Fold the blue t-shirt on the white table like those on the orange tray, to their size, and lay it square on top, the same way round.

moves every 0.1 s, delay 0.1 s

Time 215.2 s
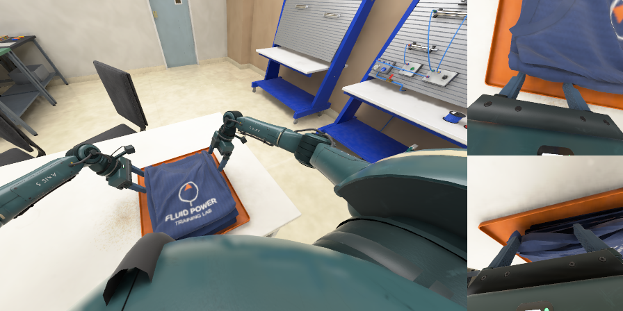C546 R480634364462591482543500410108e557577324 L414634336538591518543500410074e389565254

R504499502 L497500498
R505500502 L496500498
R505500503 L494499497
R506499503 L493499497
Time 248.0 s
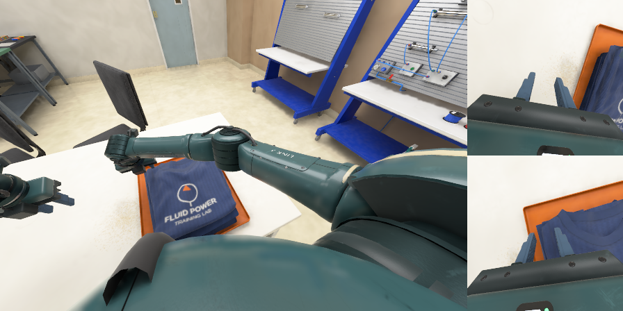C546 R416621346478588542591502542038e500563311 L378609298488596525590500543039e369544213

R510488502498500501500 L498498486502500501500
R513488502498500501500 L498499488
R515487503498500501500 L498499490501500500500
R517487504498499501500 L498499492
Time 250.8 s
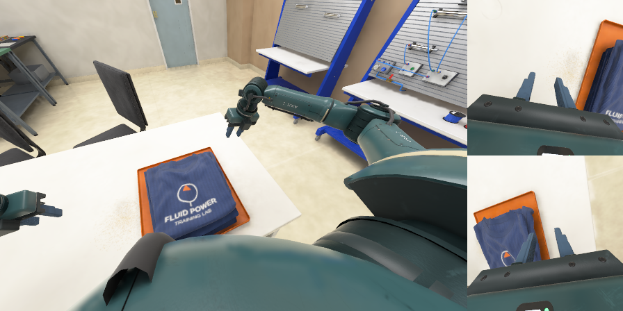C546 R501603373469593520589520542038e583557325 L377608290487595528590500543039e369543203

R501501501 L505500505
R503502503 L510500509501500501500
R504504504499500501500 L515500513
R505504504 L517500514501500500500
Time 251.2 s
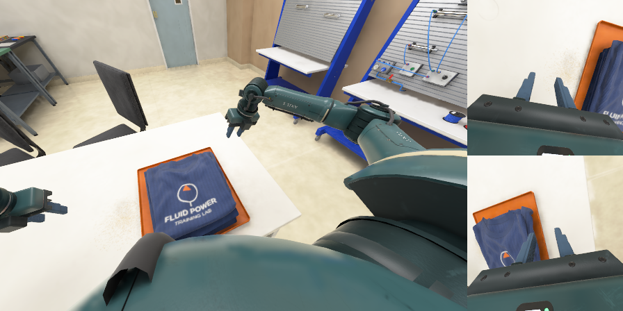C546 R502604373469593519589521542038e583557325 L380608293487595528590500543039e369544205

R506504505499500501500 L519500517
R506503506499500500500 L521500519501500500500
R506504507498500500500 L523500521502500500500e502499526
R507505507 L525501522
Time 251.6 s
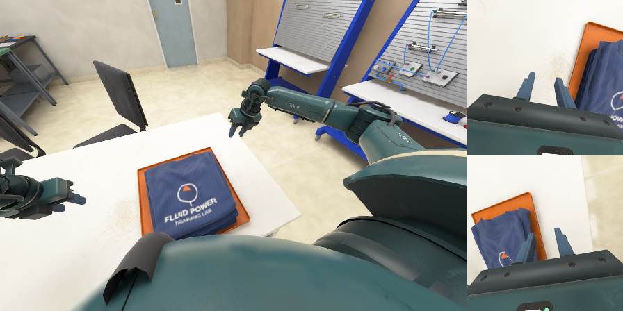C546 R504605376468593518588522541038e584558324 L388608300487595529590499543039e369545213

R507505507499499501500 L527501523502500500500
R508505507499499501500 L528501524502500500500
R508505507498500501500 L529500526502500500500
R508506507 L531501527502500500500
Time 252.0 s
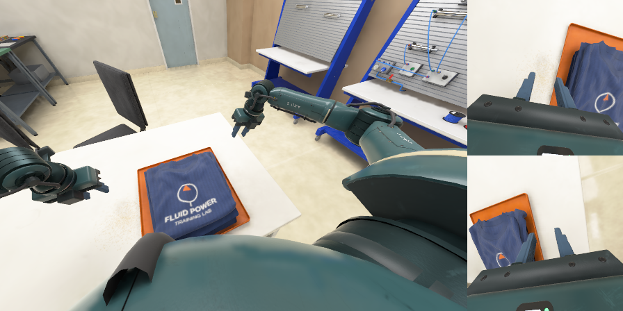C546 R508608379467593515588524542038e584558324 L400608311487594532590498543039e371546226

R507505507499500500500 L532502527502500500500
R507505506498500501500 L533502529502500500500
R507504506 L534501530502500500500e518502537
R507505506499499500500 L535501530503500500500e520501536
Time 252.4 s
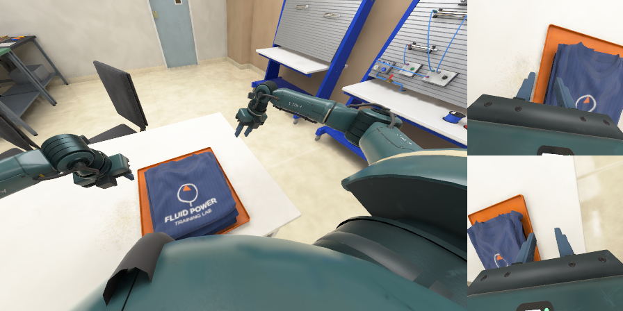C546 R511610381466593513587526541038e584559324 L414609323487593534590497543039e377548241

R506504506499499500500 L536501531503500500500
R504503505 L536503531503500499500
R504503504499500500500 L537503532503500499500
R503503502 L538503532503500500500
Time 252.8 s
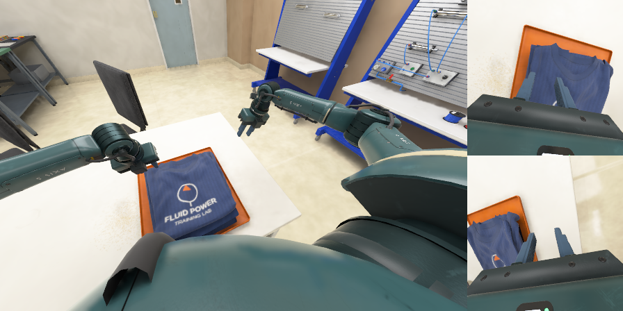C546 R513611384466593511587527541038e584559324 L430610336487592538590495543039e387550257

L538503532503500500500
L536504531503500500500
L533505529503500500500
L532505527503500499500
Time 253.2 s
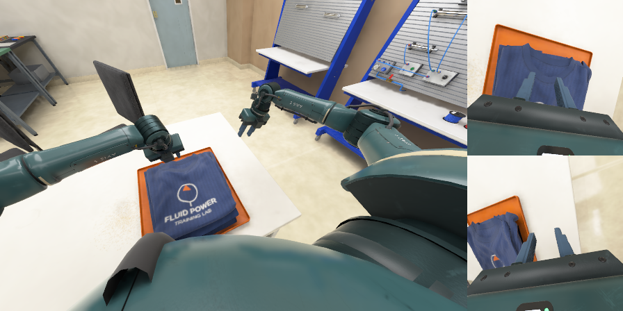C546 R514612384466593511587527541038e584559324 L446612350487590541590493543039e401552270

L529505524503500499500
L526506522
L523507520502500500500
R500500501 L521508518
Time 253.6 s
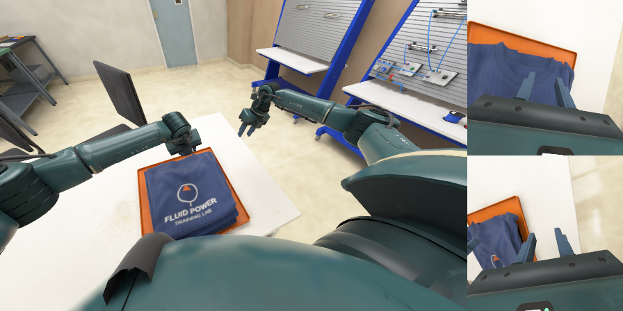C546 R514612384466593511587527541038e584559324 L458614360488589544590491543039e416555278

L519510515
L517512514501500500500
L514513512
L513512511501500499500
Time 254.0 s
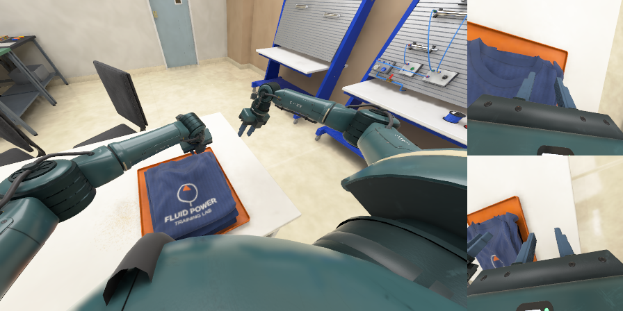C546 R514612384466593511587527541038e584559324 L466619366488588545590491543039e428557281

L511511509
L510511508501500500500
L508510506
L506508505501500500500
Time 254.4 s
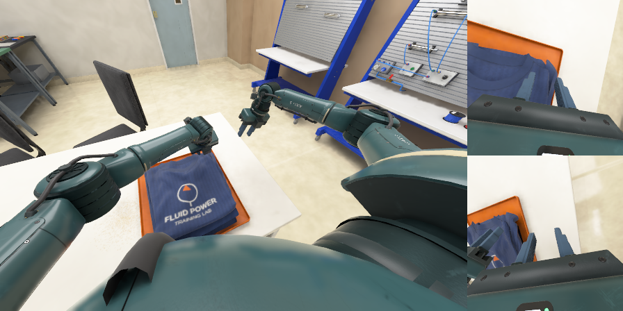C546 R514612384466593511587527541038e584559324 L471624370488588546590490543039e438560282

hold
L501501501
L500500500
hold
L500501500500500500497
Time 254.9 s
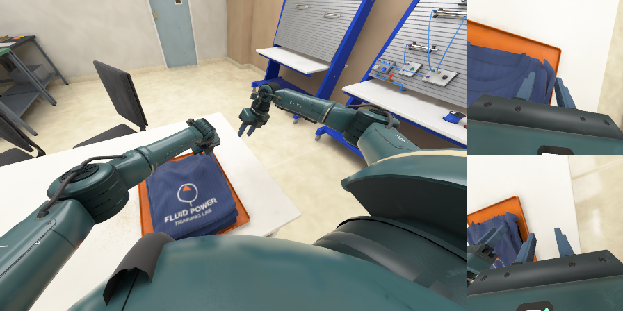C546 R514612384466593511587527541038e584559324 L472625371488588546590489543039e441561283

L499502500500500500497
L498504499500500500497
L497506499
L498507500
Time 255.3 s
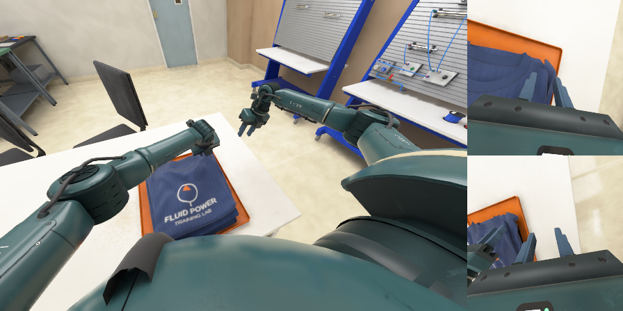C546 R514612384466593511587527541038e584559324 L471627371488588546590490543033e441561282

L498507500
L499508499
L499508500
L499507500
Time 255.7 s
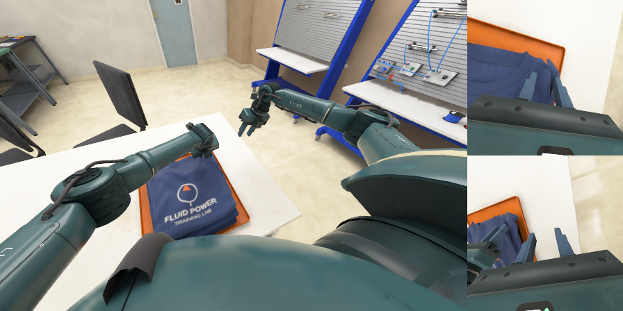C546 R514612384466593511587527541038e584559324 L470630371488588546590489543033e441563282

L499505500
L499504500500500500492
L499503500
L498502499500500500490
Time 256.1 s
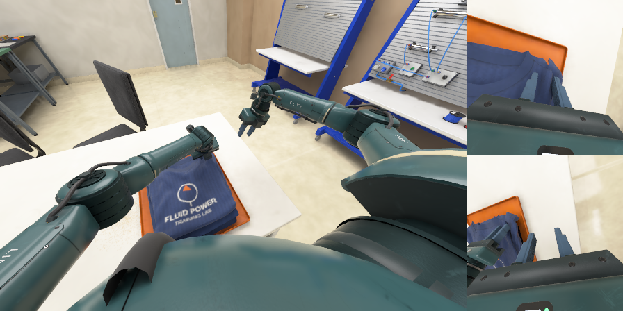C546 R514612384466593511587527541038e584559324 L470632371488588546590489543026e442564282

L497501499500500500496
L497500499500500500497
L498500499
L497500499500500500494
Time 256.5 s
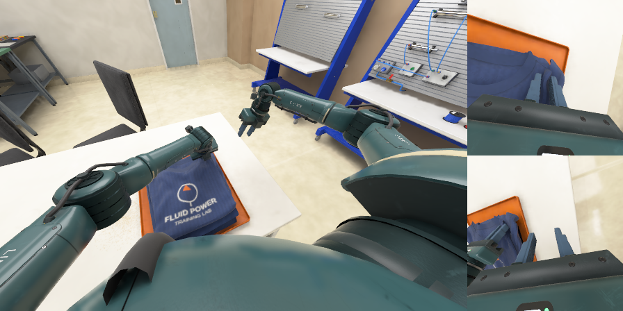C546 R514612384466593511587527541038e584559324 L469633371488588546590489543016e441564281

L497500499
L497500499500500500496
L497500499
L497500498
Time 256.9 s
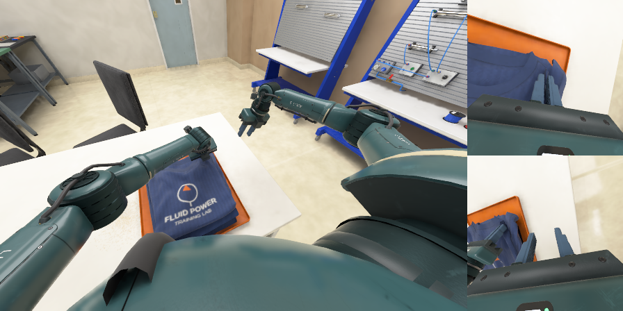C546 R514612384466593511587527541038e584559324 L468633370488588546590489543006e439564281

hold
hold
hold
L500500500500500500495
hold
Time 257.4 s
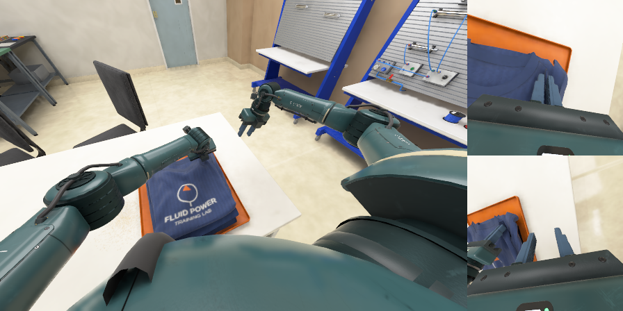C546 R514612384466593511587527541038e584559324 L467632370488588546590489543006e438564281

hold
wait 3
L500499500
L500497498
L500495497501500500500
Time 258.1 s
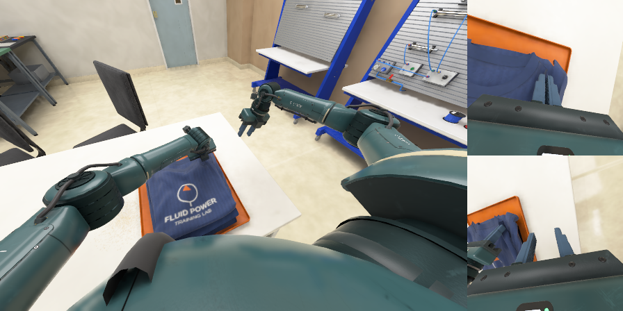C546 R514612384466593511587527541038e584559324 L467632370488588547590489543003e438564281

L499493496502500500500
L500492496503500500500
L499491495503500500500
L500491495503499500500
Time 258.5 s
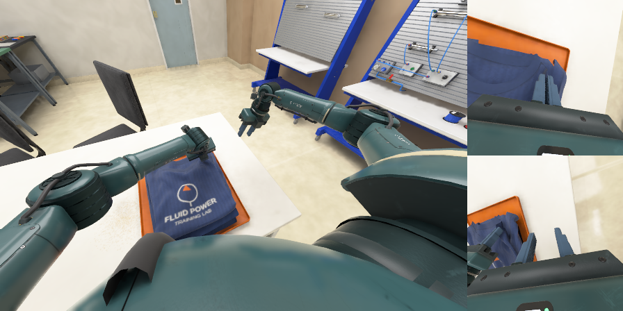C546 R514612384466593511587527541038e584559324 L467629368489586550590488542003e433563281

L500492495503499500500
L500493495503500501500
L499494496503500501500
hold
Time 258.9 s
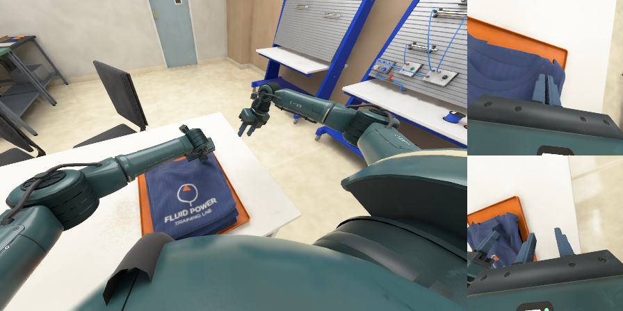C546 R514612384466593511587527541038e584559324 L467626365488584553590486542003e428562280

L500499500
hold
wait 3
L500499499
L500497497501500500500
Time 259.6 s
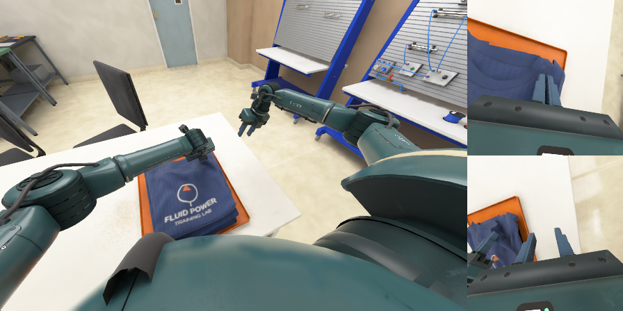C546 R514612384466593511587527541038e584559324 L467625365487583554590486542003e427562280

L499495495503500500500
L499494493504499500500e488495497
L498492492504499499500
L498490490504499499500
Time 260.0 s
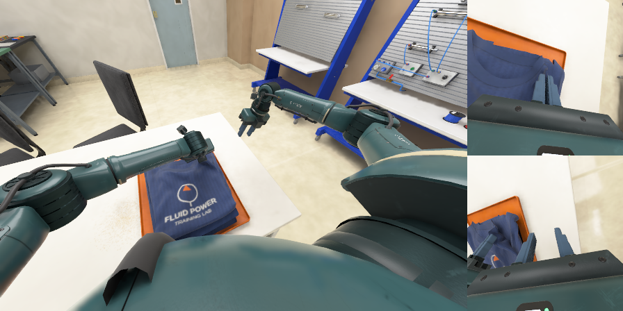C546 R514612384466593511587527541038e584559324 L467623363487581558589484542003e423561279

L497490488504499499500
L498490487505499499500
L498491486505500499500
L498492485505500499500
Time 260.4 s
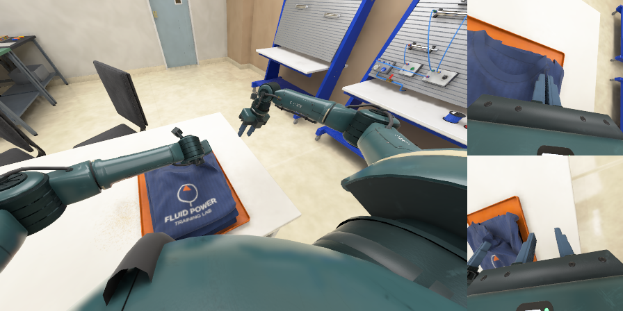C546 R514612384466593511587527541038e584559324 L466618357488577563588479542003e416559277

L498493485505499499500
L498495484505499498500
L498496483505499498500
L497497483504499498500
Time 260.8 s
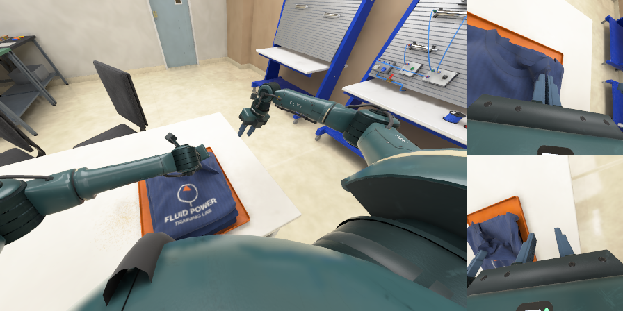C546 R514612384466593511587527541038e584559324 L465615350489572569587474541003e410560273

L497497484504499499500
L498497485504499499500
L499498486504499498500
L499499487503499498500e492501494
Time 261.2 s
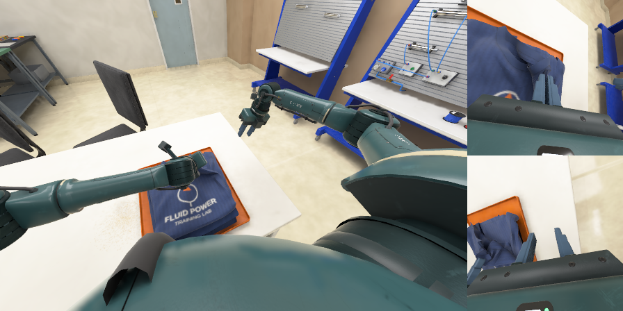C546 R514612384466593511587527541038e584559324 L464614344490568573586469541003e405561270

L498499488502499499500
L498499490502500499500
L499500492
L500500495501500499500
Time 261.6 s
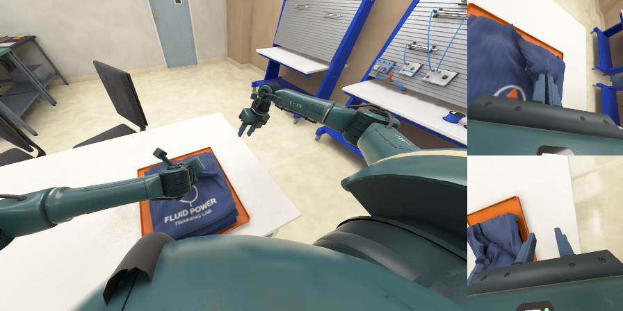C546 R514612384466593511587527541038e584559324 L463614338491566575585466540003e401562267

L500500499
hold
hold
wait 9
R494500499500500499500
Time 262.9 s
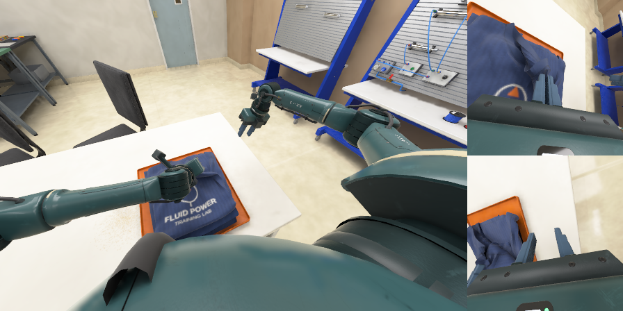C546 R514612384466593511587527541038e584559324 L463614338491565575585466540003e401563266

R487501497500500498500
R482502496500500497500
R479502496500499496500
R476503496500499496500
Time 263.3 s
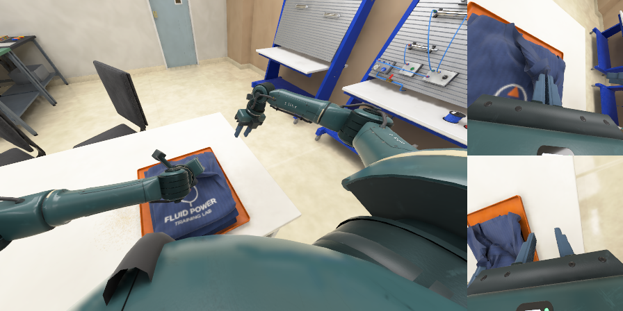C546 R509612383468594511588525541038e580560325 L463614338491565575585466540003e401563266

R474504495500500495500
R473505494500500494500
R472505494501500495500
R474507494501500495500
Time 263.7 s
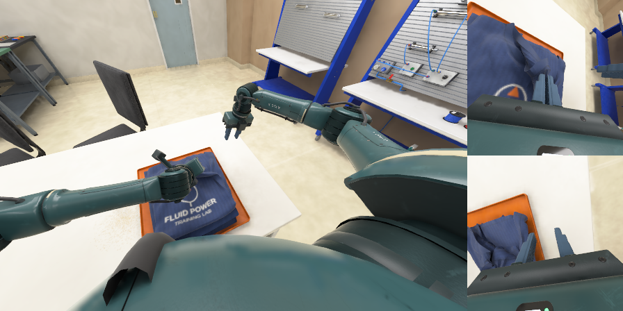C546 R498614381475596510589518542038e570560329 L463614338491565575585466540003e401563266

R475506494500499494500
R476507493500499494500
R477508493500500495500
R479509494500500496500
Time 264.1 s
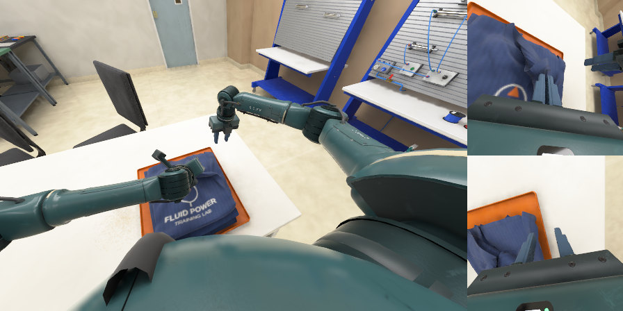C546 R487617379483598511590511543038e558561331 L463614338491565575585466540003e401563266

R480509495501500496500
R482510495501500496500
R485510495500500496500
R488509496500500497500
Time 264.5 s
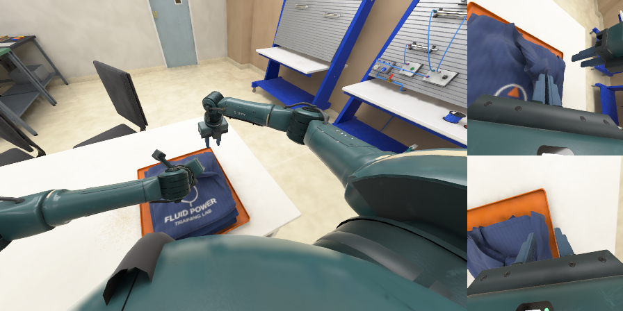C546 R478621376490599511590505543038e547561331 L463614338491565575585466540003e401563266

R489508496500500497500
R492507497
R494505498501500498500
R497503499
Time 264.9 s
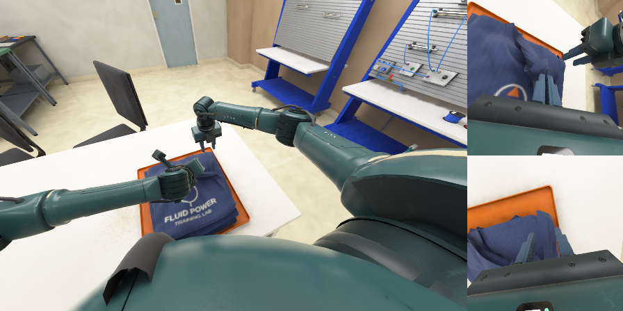C546 R473624375494599511591501543038e540562330 L463614338491565575585466540003e401563266

hold
hold
R500504500
R500508501
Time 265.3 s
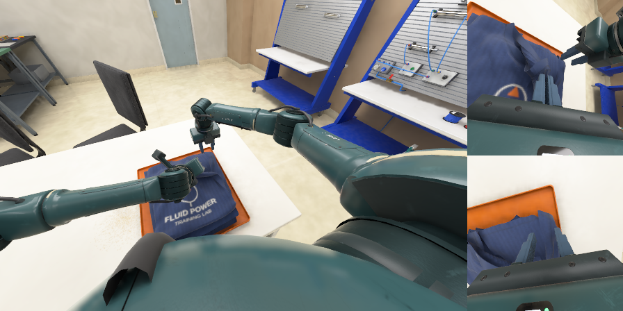C546 R473625374495599512591499542038e539562330 L463614338491565575585466540003e401563266

R500511501
R500512502
R500512502
R500512501
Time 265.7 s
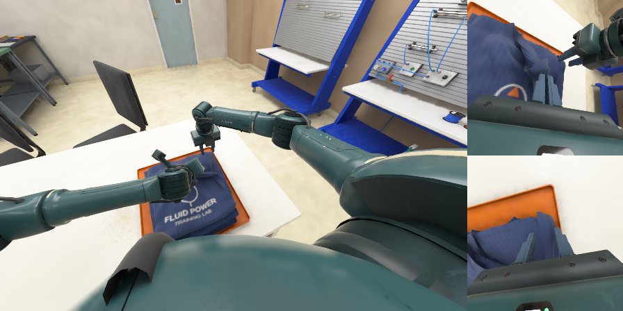C546 R473629375495599511591500542038e538564329 L463614338491565575585466540003e401563266

R500511500
R500509501
R500506501
R499504500500500500494
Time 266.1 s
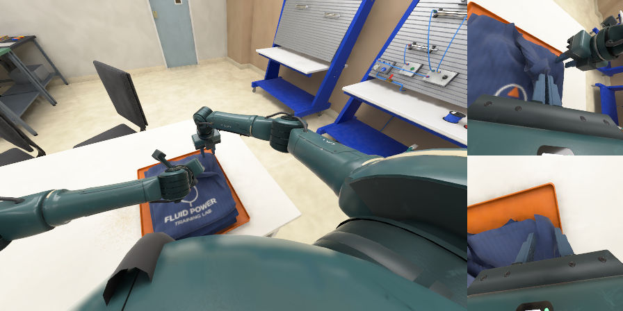C546 R473634375495599511591500542038e537566328 L463614338491565575585466540003e401563266

R499503499
R498501499500500500494
R497501499
R498501499500500500495
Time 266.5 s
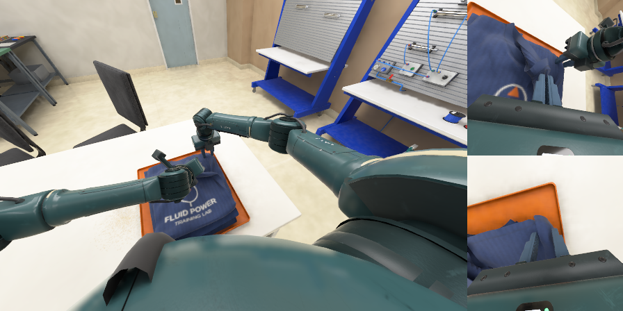C546 R472635375495599511590500543027e536567328 L463614338491565575585466540003e401563266

R497501499
R498501499500500500495
R497501498
R497501499500500500495
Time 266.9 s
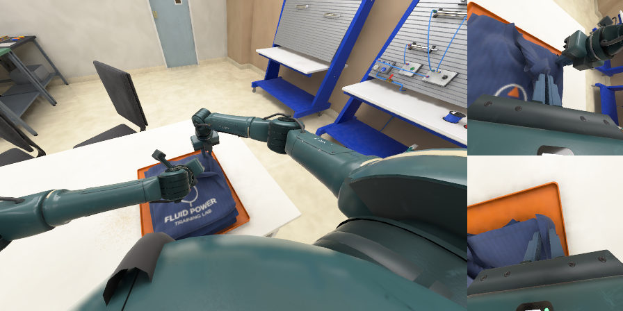C546 R471635375495599511590500543017e535566328 L463614338491565575585466540003e401563266

R497501499
R497501498500500500495
R496501498
R496501498
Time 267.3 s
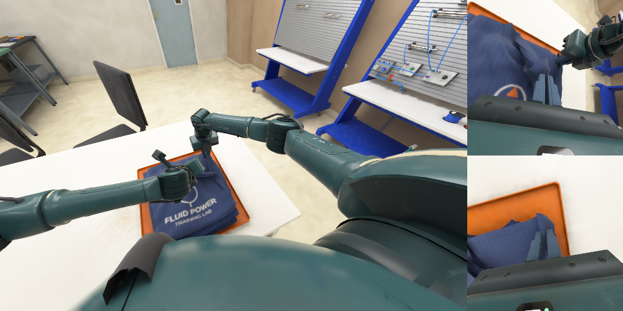C546 R470635374495599511591500542008e534566328 L463614338491565575585466540003e401563266

R497501498
hold
hold
hold
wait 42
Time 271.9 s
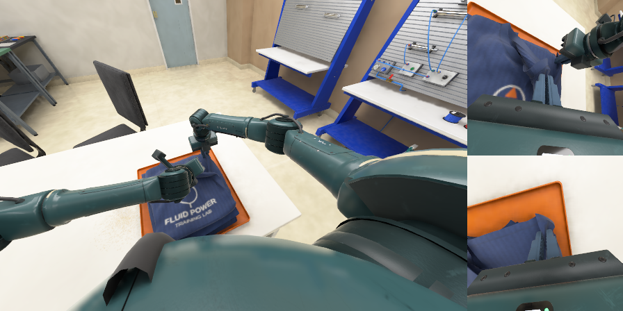C546 R469635374495599512591499542008e533566327 L463614338491565575585466540003e401563266

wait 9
R499500499
R499498499
R498496499
R498494499
R498493499
R498492499
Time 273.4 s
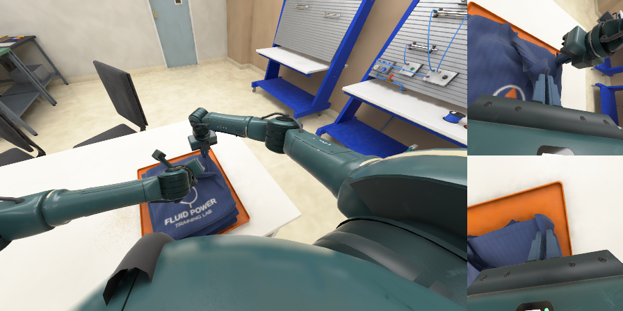C546 R469634374495599511590500543007e534566328 L463614338491565575585466540003e401563266

R498493499
R497494499
R495495498
R494495497
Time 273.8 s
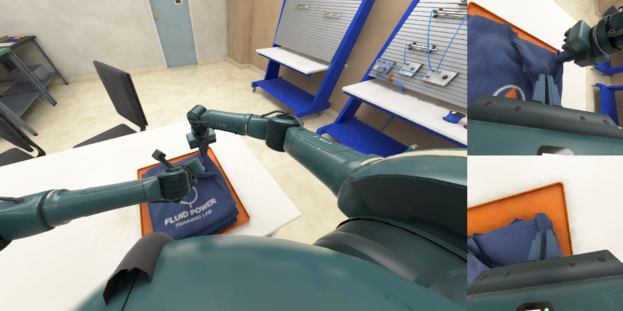C546 R468631373495599511591500542007e534565328 L463614338491565575585466540003e401563266

R495496497
R495497498
R496499498
hold
